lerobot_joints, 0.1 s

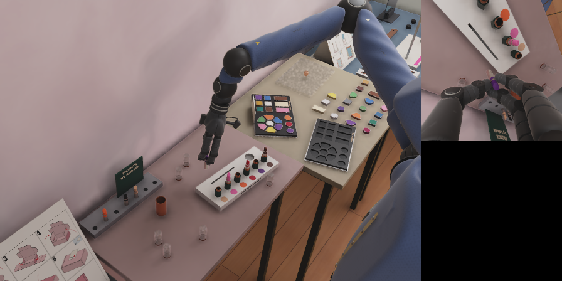R joints 111 45 -113 114 -60 15 35, 721 -152 118, 4 31 -95, -59 78 23, 0, tips 0 -11 175, 15 15 178, -15 0 174. Torso joints 622. Camera 105 819 1211, 39 -64 -66, -83 -56 4
{"j1.pos": 111.1, "j2.pos": 45.2, "j3.pos": -112.5, "j4.pos": 113.9, "j5.pos": -59.7, "j6.pos": 14.6, "j7.pos": 35.1, "grip.pos": 0, "thumb_x.pos": 0.0, "thumb_y.pos": -10.8, "thumb_z.pos": 175.0, "index_x.pos": 15.2, "index_y.pos": 14.8, "index_z.pos": 177.9, "middle_x.pos": -15.2, "middle_y.pos": -0.2, "middle_z.pos": 173.7, "t1.pos": 621.9}

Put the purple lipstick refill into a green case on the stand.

{"j1.pos": 113.1, "j2.pos": 48.9, "j3.pos": -114.0, "j4.pos": 115.7, "j5.pos": -62.1, "j6.pos": 19.0, "j7.pos": 23.9, "grip.pos": 0, "thumb_x.pos": 0.0, "thumb_y.pos": 9.3, "thumb_z.pos": 164.4, "index_x.pos": 15.2, "index_y.pos": -7.4, "index_z.pos": 167.8, "middle_x.pos": -15.2, "middle_y.pos": -8.2, "middle_z.pos": 169.3, "t1.pos": 622.3}
